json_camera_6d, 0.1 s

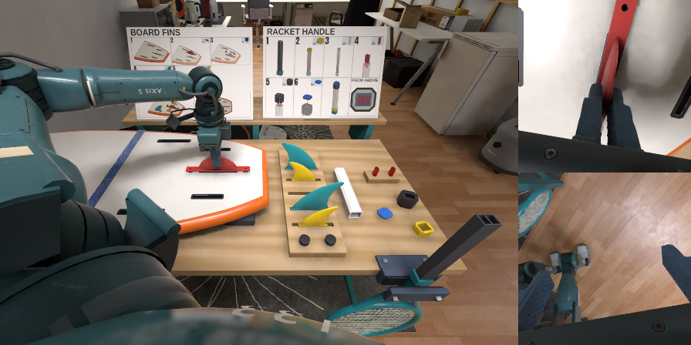R 572 158 94, 0 73 68, 78 43 -46, 110. L -115 -32 621, 0 73 68, -1 -68 73, 7. Base. Head 39 43. Camera 506, 0 -73 -68
{"right": {"position": [0.572, 0.158, 0.094], "rotation": [0.630, -0.530, 0.568, 0.776, 0.430, -0.461], "gripper": 0.110}, "left": {"position": [-0.115, -0.032, 0.621], "rotation": [-1.000, 0.003, -0.005, -0.005, -0.680, 0.733], "gripper": 0.007}, "base": [0.000, 0.000, 0.000], "head": [0.682, 0.751]}

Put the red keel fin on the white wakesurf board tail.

{"right": {"position": [0.572, 0.157, 0.094], "rotation": [0.630, -0.530, 0.568, 0.776, 0.430, -0.461], "gripper": 0.110}, "left": {"position": [-0.115, -0.029, 0.624], "rotation": [-1.000, 0.003, -0.004, -0.005, -0.680, 0.733], "gripper": 0.000}, "base": [0.000, 0.000, 0.000], "head": [0.682, 0.751]}
